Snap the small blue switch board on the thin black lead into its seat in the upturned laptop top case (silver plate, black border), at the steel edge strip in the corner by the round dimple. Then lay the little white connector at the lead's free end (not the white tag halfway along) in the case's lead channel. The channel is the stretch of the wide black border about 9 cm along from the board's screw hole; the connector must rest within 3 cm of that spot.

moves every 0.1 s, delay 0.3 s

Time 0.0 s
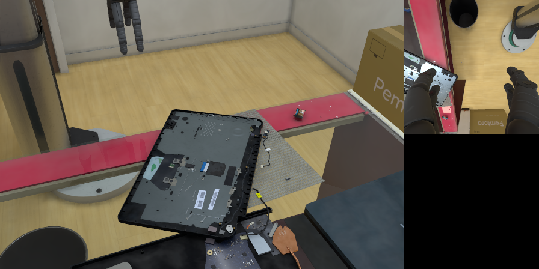C539 R455605477500600500466500594126t518426647i518574647m482574647r482426647e444543500

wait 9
R500500500500501500500t500501500i500499500m500499500r500501500
R500500498500505501500t500509500i500491500m500491500r500509500
R500500496499510502500t500512500i500488500m500488500r500512500
R500500494499516503500t500511500i500489500m500489500r500511500
R500500493499521505500t500507499i500490499m500490499r500510499
R501499494500525506500t500505500i500489500m500489500r500511500
R501499497501527506500t500505500i500489500m500489500r500511500
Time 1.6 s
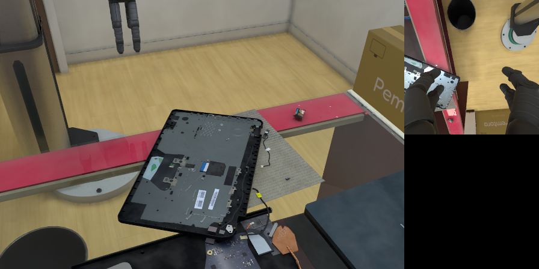C539 R455605476497600499481500598108t518438647i518562647m482562647r482438647e446543498

R501499499501528506500t500506500i500488499m500488499r500512499
R503498501501528506500t500508500i500489495m500489495r500511495
R505498504502528506500t500508500i500488490m500488490r500512490
R507498506503529505500t500509499i500487485m500487485r500513485
R509498507503528505500t500509495i500489489m500489489r500511489
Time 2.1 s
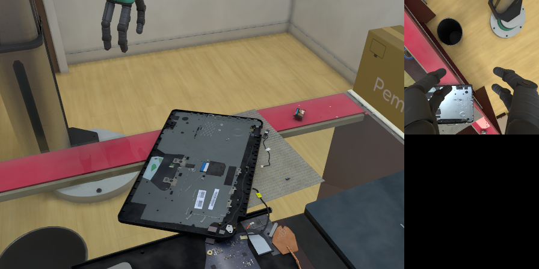C539 R456604474486599505532500595080t518448647i518544645m482544645r482456645e452543493

R511497508504528505500t500509492i500490494m500490494r500510494
R514497510505529504500t500510488i500490498m500490498r500510498
R518497510505529504500t500511489i500487500m500487500r500513500
R522496510505528503500t500509493i500495500m500495500r500505500
R524496510506528502500t500508497i500495500m500495500r500505500
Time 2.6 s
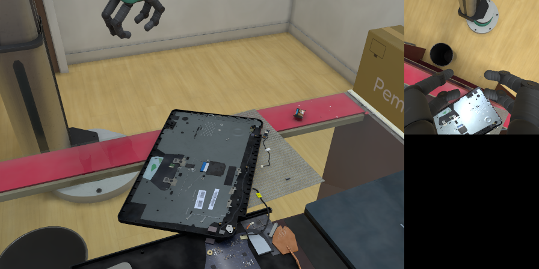C539 R461603479484597520577500564046t518464638i518526631m482526631r482474631e459543489

R527496509506528502500t500508499i500497500m500497500r500503500
R530496508506528502500
R533495506506529501500t500505500
R535495504506529500500t500505500
R539495501506529499500t500505500
